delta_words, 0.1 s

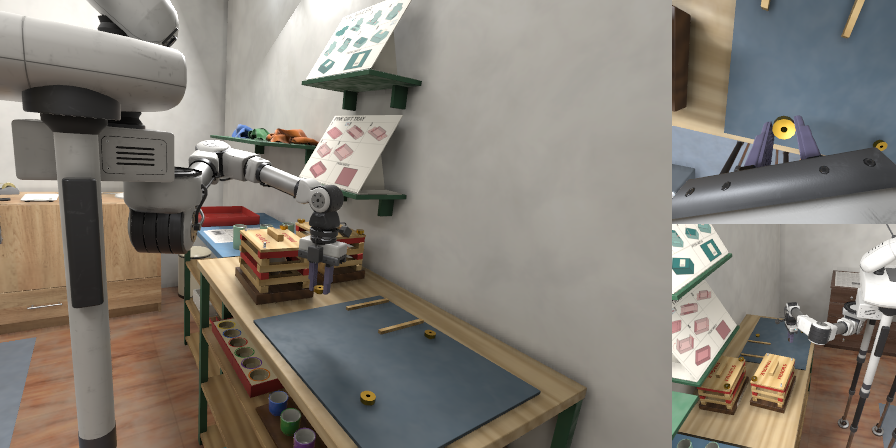R -8 358 882, 1 100 0, 88 -1 -47, 29. Base. Camera 490, 2 21 98, 100 -9 0

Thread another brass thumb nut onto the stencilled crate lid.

R left 32 up 18 away 33 ccw 19 close 11 B500500500
